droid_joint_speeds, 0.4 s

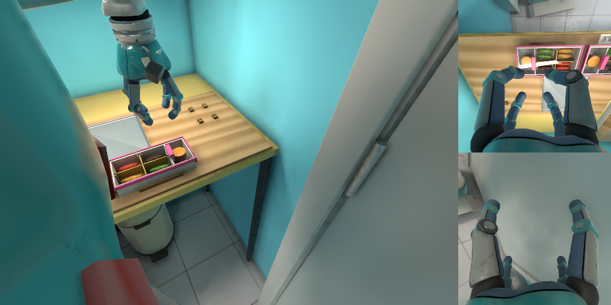R joints -28 7 9 64 110 -28 -46, 189 -364 689, 73 16 -66, 38 -91 20, 126, tips 0 -73 123, 72 0 123, 0 72 123, -72 0 123. L joints -17 62 2 134 61 -97 68, 234 426 1022, 1 0 -100, -82 -57 -1, 47, tips 0 30 123, 30 0 123, 0 -30 123, -30 0 123. Torso joints 637. Base. Head 52 43. Camera 127 65 1236, 45 57 -68, 78 -62 0

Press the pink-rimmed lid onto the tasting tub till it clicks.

done
